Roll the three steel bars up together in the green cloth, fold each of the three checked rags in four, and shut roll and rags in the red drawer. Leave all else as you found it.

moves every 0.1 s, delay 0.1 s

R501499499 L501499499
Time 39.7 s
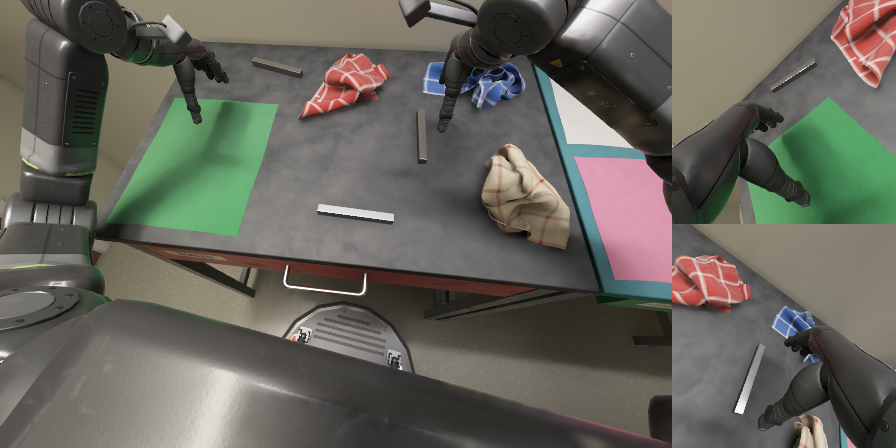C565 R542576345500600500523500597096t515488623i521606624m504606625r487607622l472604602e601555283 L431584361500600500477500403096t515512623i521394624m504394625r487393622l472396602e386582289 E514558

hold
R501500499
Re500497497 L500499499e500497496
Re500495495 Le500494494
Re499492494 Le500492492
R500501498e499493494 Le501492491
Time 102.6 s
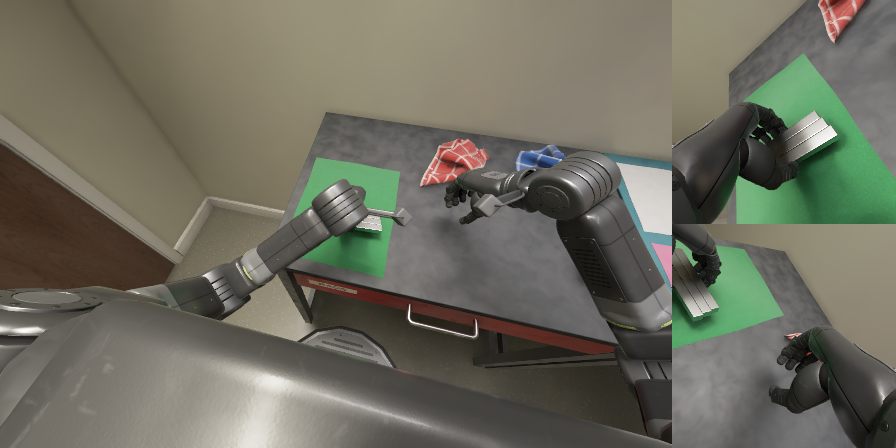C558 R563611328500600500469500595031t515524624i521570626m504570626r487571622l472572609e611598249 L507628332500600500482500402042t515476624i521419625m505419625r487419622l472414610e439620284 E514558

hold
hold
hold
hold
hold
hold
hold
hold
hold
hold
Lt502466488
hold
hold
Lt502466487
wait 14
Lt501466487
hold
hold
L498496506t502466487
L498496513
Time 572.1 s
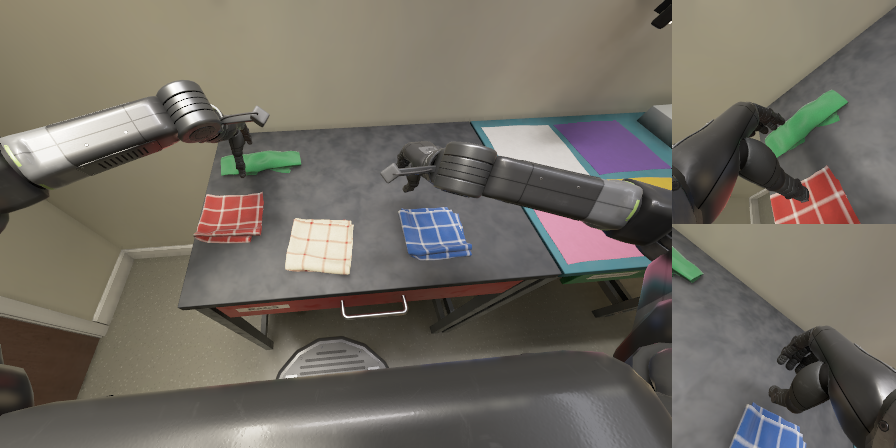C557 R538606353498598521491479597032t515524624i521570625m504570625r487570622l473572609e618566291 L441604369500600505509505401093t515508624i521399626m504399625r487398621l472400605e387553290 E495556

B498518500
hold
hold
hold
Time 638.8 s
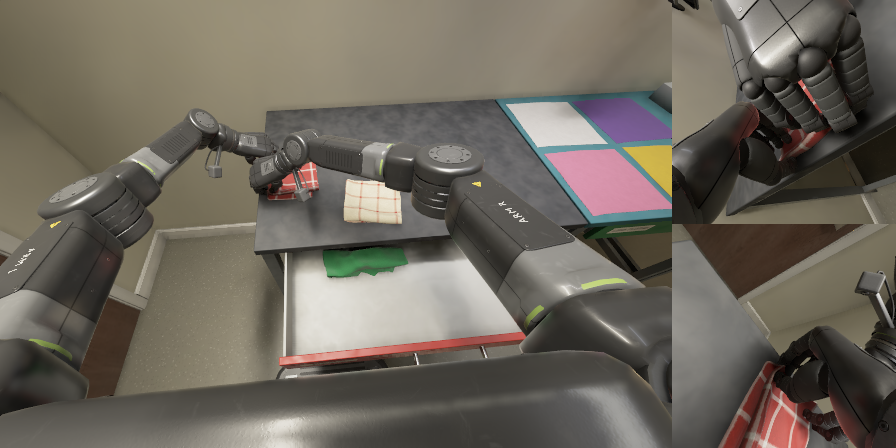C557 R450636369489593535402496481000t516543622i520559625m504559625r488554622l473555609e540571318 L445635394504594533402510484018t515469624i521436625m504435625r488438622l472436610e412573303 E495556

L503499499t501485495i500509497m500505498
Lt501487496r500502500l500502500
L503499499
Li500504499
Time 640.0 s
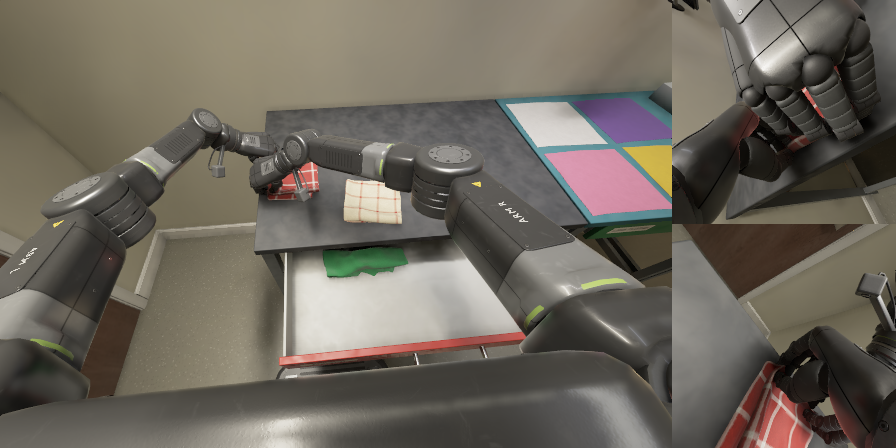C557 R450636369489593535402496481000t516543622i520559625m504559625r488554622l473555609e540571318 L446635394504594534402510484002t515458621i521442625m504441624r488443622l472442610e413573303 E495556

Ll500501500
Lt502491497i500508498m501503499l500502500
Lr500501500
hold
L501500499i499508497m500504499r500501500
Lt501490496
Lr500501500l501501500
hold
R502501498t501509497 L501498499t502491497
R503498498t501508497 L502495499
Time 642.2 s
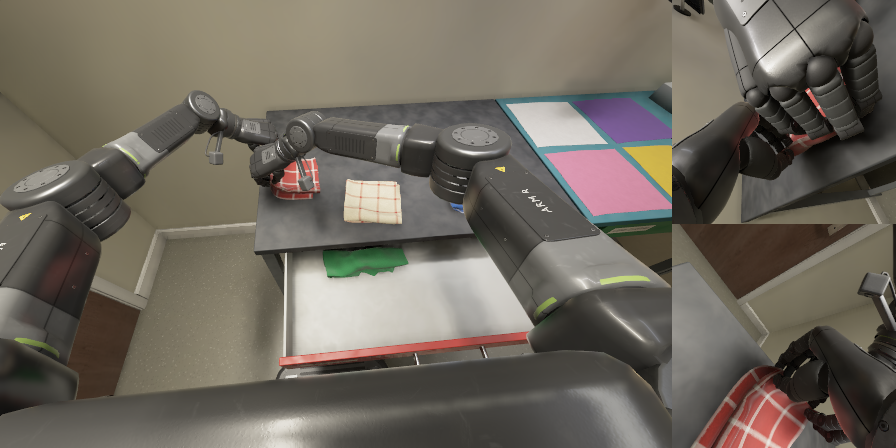C557 R453626368490593534402496481002t515541624i521557625m504557625r488552622l473554609e547564321 L450625393504594533402510484001t515458622i521443625m504443625r488448622l473445610e407567302 E495556

hold
hold
hold
R504493499 L504493499
R506487499499500500500 L506487498499501501500
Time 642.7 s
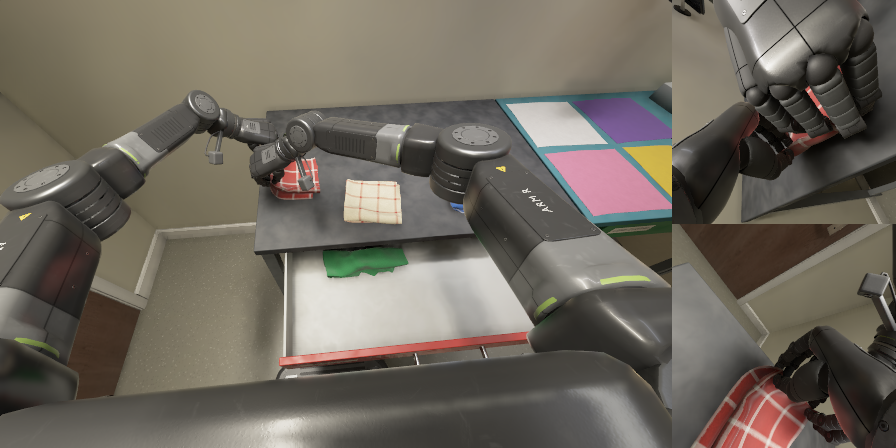C557 R453626368490593534402496481002t516540624i521557625m504557625r488551622l473553609e547564321 L450624393504594533402510484001t515458622i521443625m504443625r488448622l473445610e407567302 E495556

R509479498499501500500e510485503 L509479498
R510476497498502500500 L510476497498502502500
R511473496498503500500 L511473496498502501500
R511473495497503500500 L511474495497502501500
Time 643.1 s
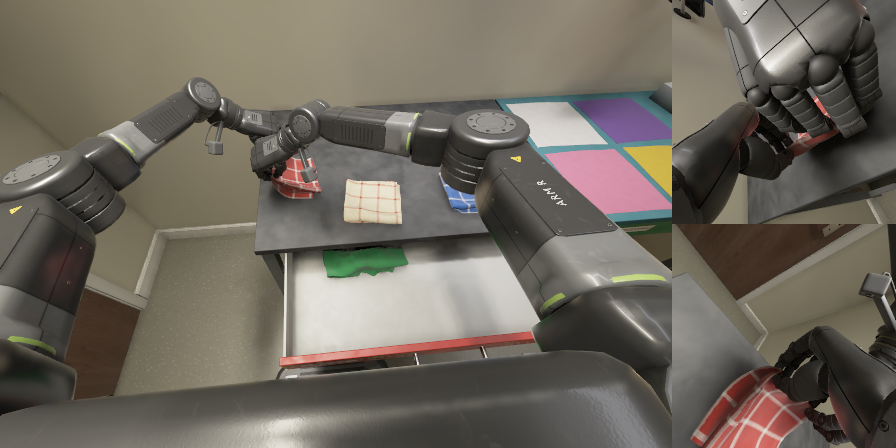C557 R456618368490594533402496482002t516540624i521557625m505556625r488551622l473553609e550560322 L452617393503595532401508485001t515458622i521443625m504443625r488448622l473445610e407563303 E495556

R510473494 L510475494497502501500
R510474494498502500500 L510475494497502502500e503483504
R509474492497501500500 L509474492497502501500e501482503
R508474490496501500500 L509473490496501500500
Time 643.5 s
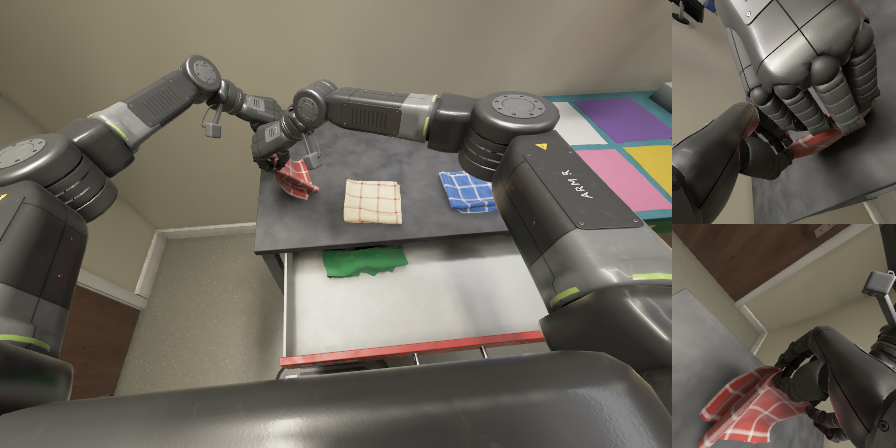C557 R459609366491595531401496485002t516540624i521557625m505556625r488551622l473553609e555554322 L456608391502596528401506488001t515458622i521443625m504443625r488448622l473445610e407558304 E495556

R507473486495501500500 L508473486496501500500
R507474483495501499500e509482500 L507474483495501500500
R506476481495501499500 L507476481495501500500
R505479479495501499500 L505479479495500499500
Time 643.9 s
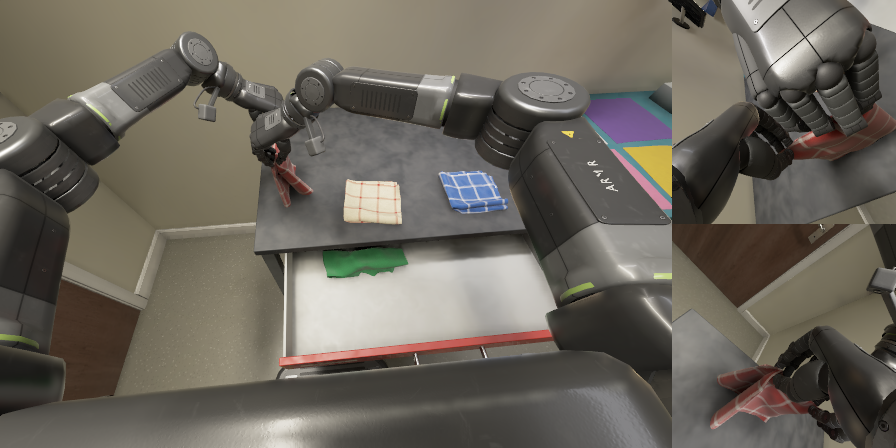C557 R462600361492597525401495487002t516540624i521557625m505556625r488551622l473553609e559548322 L459599386503597523401506489001t515458622i521443625m504443625r488448622l473445610e405552304 E495556

R504485479495501500500 L504484478496500500500
R502489478496501500500 L502489478496501500500
R501492477496500500500 L501492477496501500500
R500493476496500500500 L500494476496501499500e486495492
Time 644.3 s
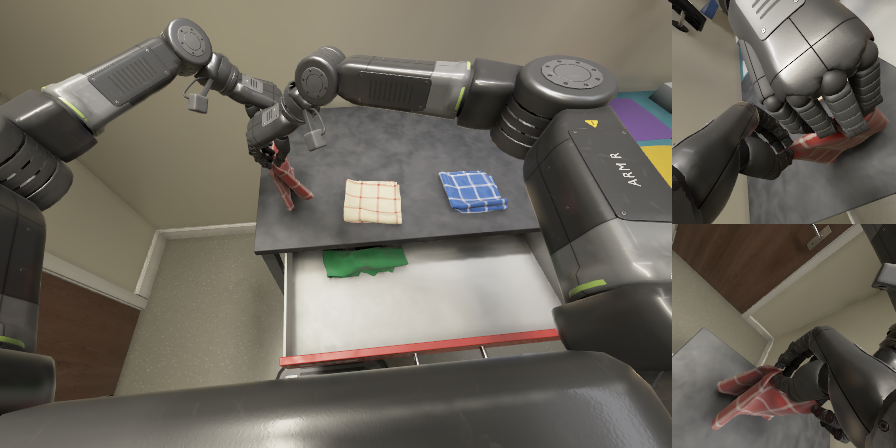C557 R463594353493598520401495488002t516540624i521557625m505556625r488551622l473553609e562544322 L460594378503598517401505489001t515458622i521443625m504443625r488448622l473445610e400548301 E495556

R499495475496500500500e504493499 L500494475496501499500
R498496473497501499500 L499495474496501500500
R498496472497501499500 L498496472496500500500
R497496471496501500500 L498497471497500500500
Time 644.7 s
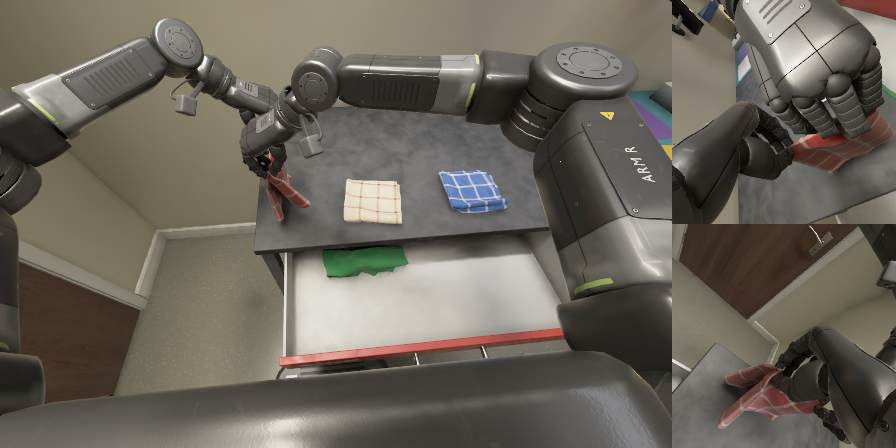C557 R462593343494599515401495489002t516540624i521557625m505556625r488551622l473553609e564540322 L460592368504599512401505490000t515458622i521443625m504443624r488448622l473445610e395546298 E495556

R496497472496500500500 L497497472497500499500
R496498474497500500500 L497497474497501500500
R497499479498500500500 L497498479497501500500
R498499484e497495500 L498499484
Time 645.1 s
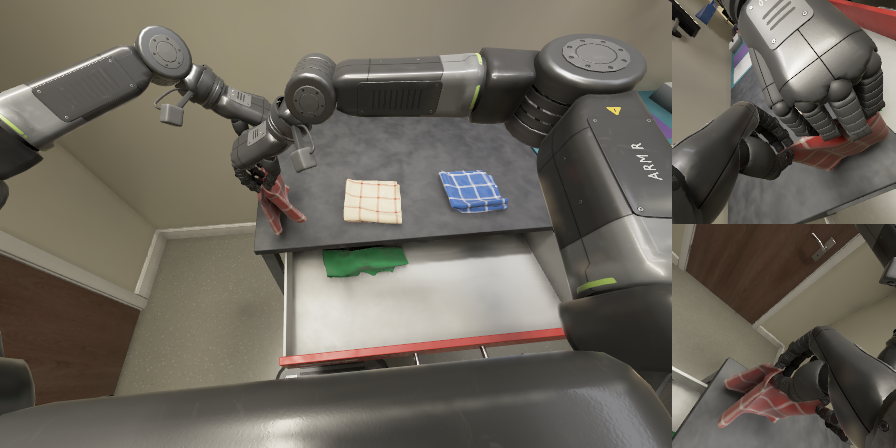C557 R461592334494599511401495490002t516540624i521557625m505556625r488551622l473553609e564538322 L458591358504600509401505490000t515458622i521443625m504443624r488448622l473445610e388546293 E495556

R499499491499500500500e497496500 L499499491
R500499495
L501498498
hold
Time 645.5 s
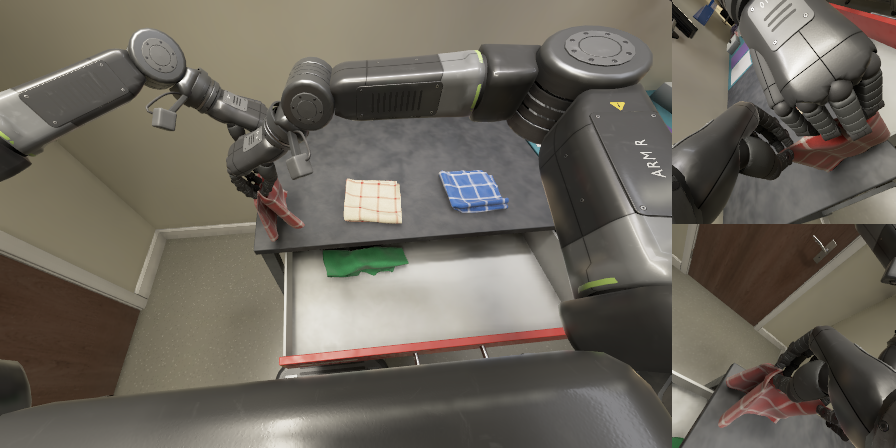C557 R460592331494599510401495490002t516540624i521557625m505556625r488551622l473553609e564537322 L457591355504600508401505490000t515458622i521443625m504443624r488448622l473445610e386546291 E495556

hold
hold
hold
hold
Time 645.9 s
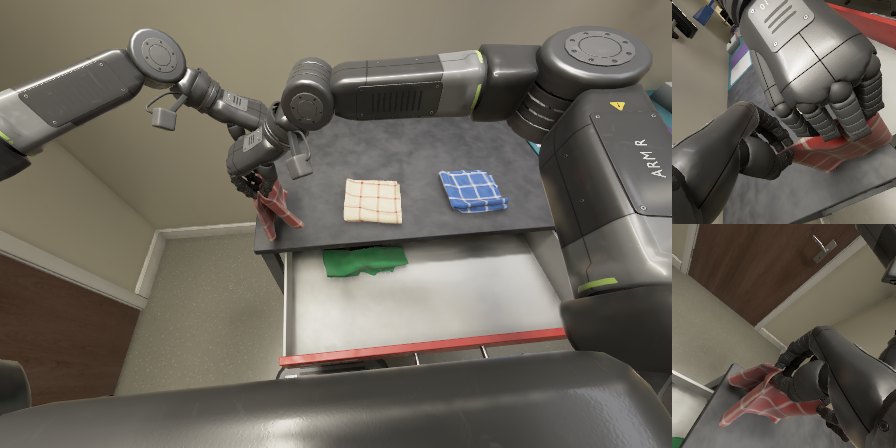C557 R460592330494599510401495490002t516540624i521557625m505556625r488551622l473553609e564537322 L458591355504600508401505490000t515458622i521443625m504443624r488448622l473445610e386546290 E495556

hold
hold
hold
hold
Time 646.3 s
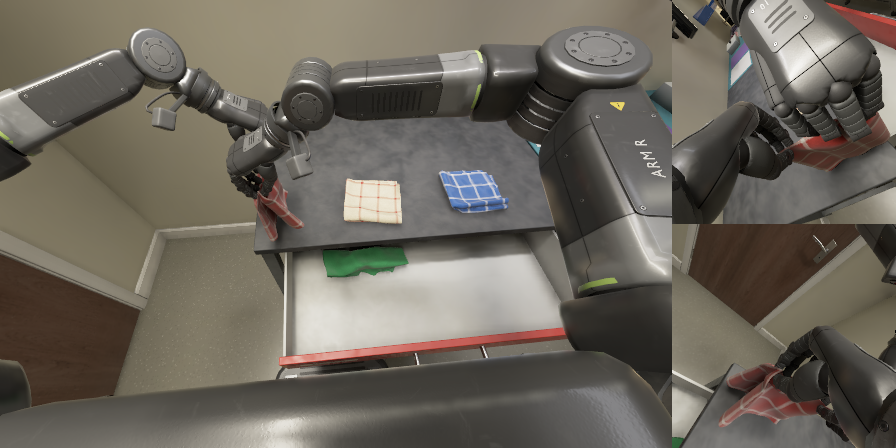C557 R460592330494599510401495490002t516540624i521557625m505556625r488551622l473553609e564537322 L458591355504600508401505490000t515458622i521443625m504443624r488448622l473445610e386546290 E495556

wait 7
R502498495 L502498496e500496500
R504497491 L504498492
R506497486 L505497487
R507497484 L507497483
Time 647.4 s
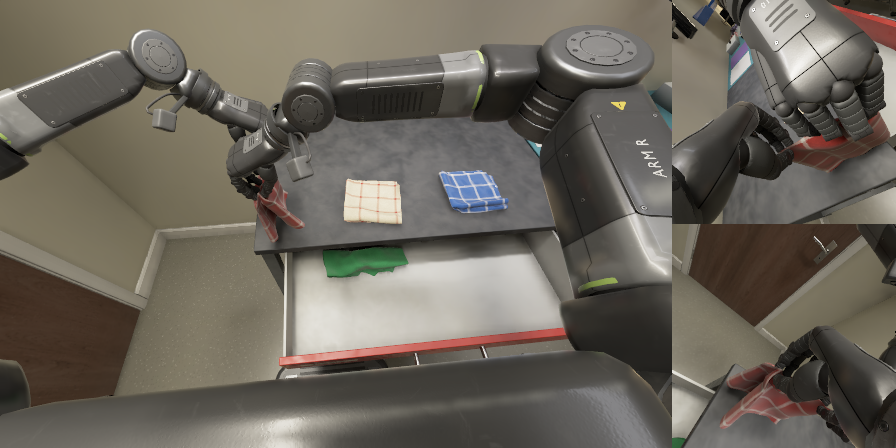C557 R460592329494599510401495490002t516540624i521557625m505556625r488551622l473553609e564536321 L458591354504600508401505490000t515458622i521443625m504443624r488448622l473445610e385545290 E495556

R507497482 L507496482
R507497483 L507496482
R506497485 L506497485
R505497490 L504498489
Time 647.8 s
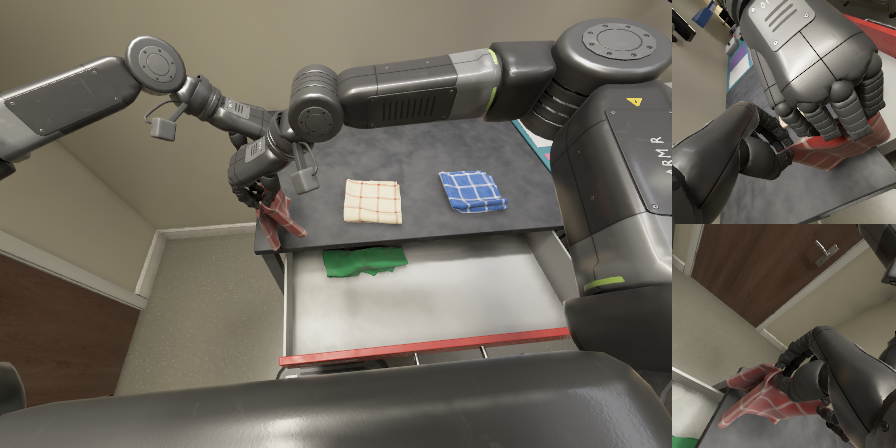C557 R463591323494599510401495490002t516540624i521557625m505556625r488551622l473553609e567534321 L460590348504600508401505490000t515458622i521443625m504443624r488448622l473445610e383545288 E495556

R503498494
hold
hold
hold
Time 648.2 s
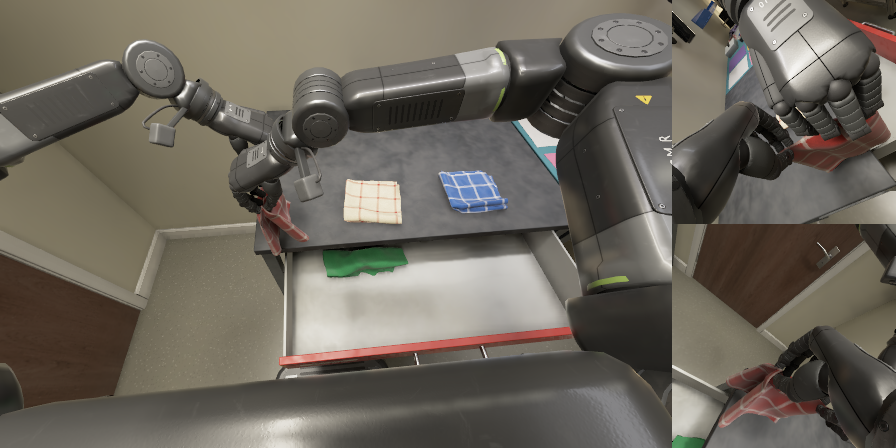C557 R464591321494599510401495490002t516540624i521557625m505556625r488551622l473553609e568534321 L461590346504600508401505490000t515458622i521443625m504443624r488448622l473445610e382545287 E495556

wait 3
B500499500
B497493500
B492481500
L504498498 B486468500
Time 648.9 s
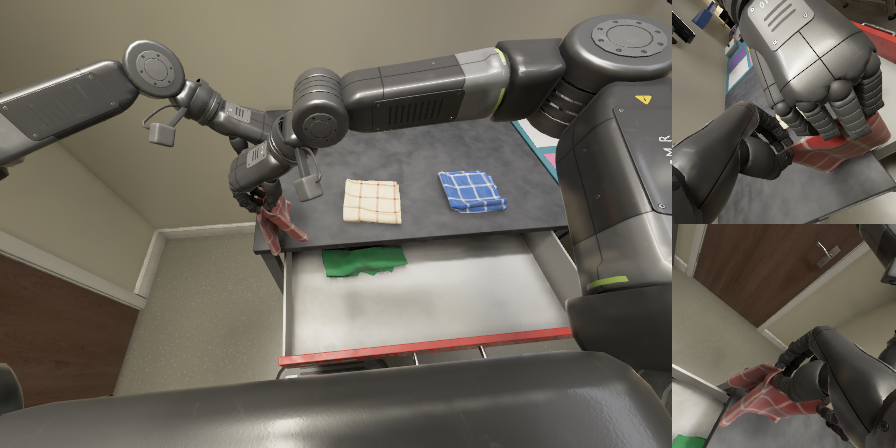C557 R464591321494599510401495490002t516540624i521557625m505556625r488551622l473553609e568534320 L461591346505600507401506490000t515458622i521443625m504443624r488448622l473445610e383545287 E495556

B481456499
B477448499
B474441499
B474440500
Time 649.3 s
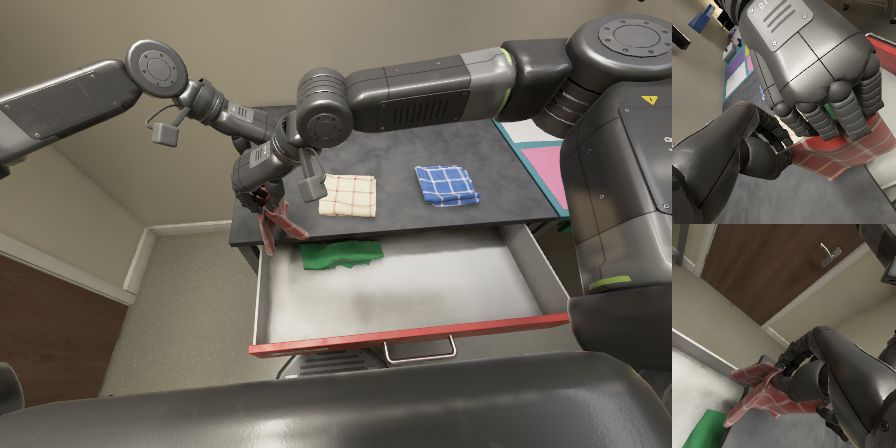C557 R465591321494599510401495490002t516540624i521557625m505556625r488551622l473553609e566534321 L462590345504600508401505491000t515458622i521443625m504443624r488448622l473445610e380544288 E495556

B474441500
B476446500
B479452499
B484461499
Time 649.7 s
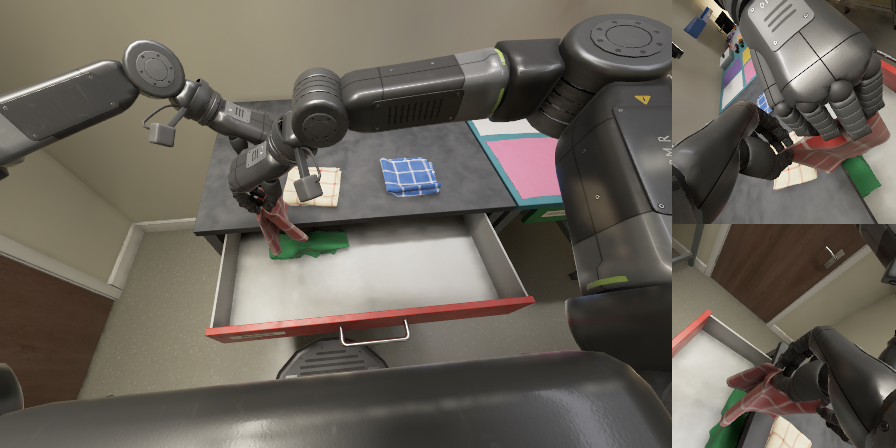C557 R463591321494599510401495490002t516540624i521557625m505556625r488551622l473553609e564534322 L461590346504600508401505490000t515458622i521443625m504443624r488448622l473445610e378545288 E495556

B488473500
B494487500
hold
hold
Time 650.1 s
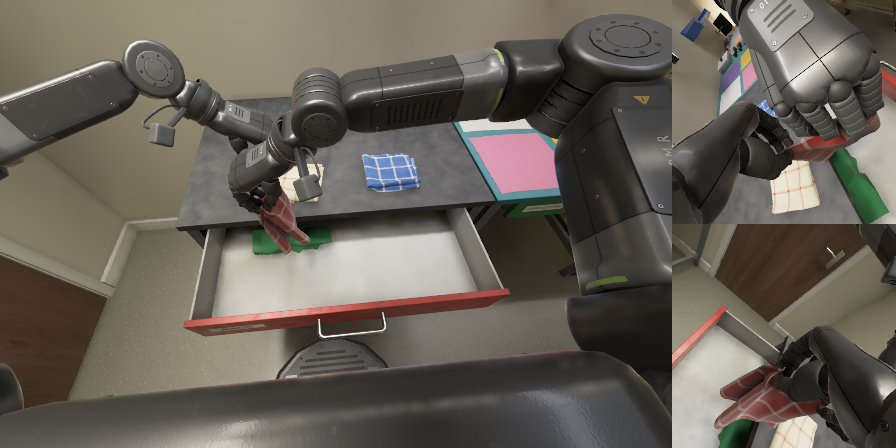C556 R463591321493599510401494490002t516540624i521557625m505556625r488551622l473553609e565534321 L460590346504600508401505490000t515458622i521443625m504443624r488448622l473445610e380545287 E495556

hold
hold
hold
hold
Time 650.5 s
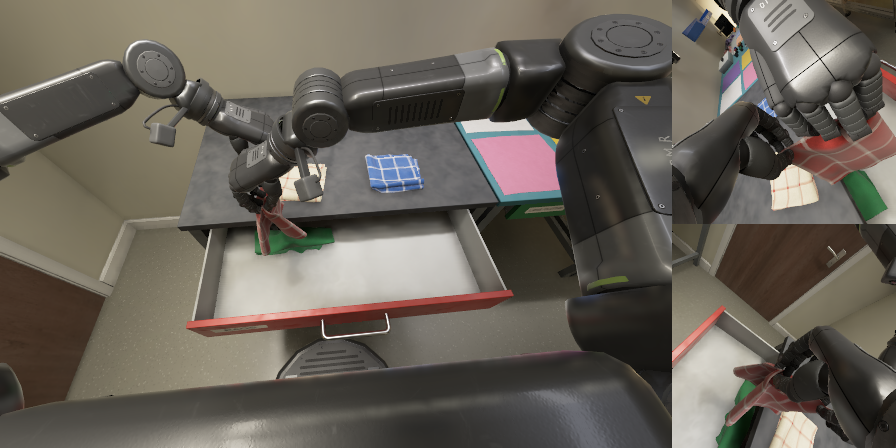C557 R464591321494599510401495490002t516540624i521557625m505556625r488551622l473553609e568534320 L461590346505600507401505490000t515458622i521443625m504443624r488448622l473445610e383545287 E495556

hold
hold
hold
hold
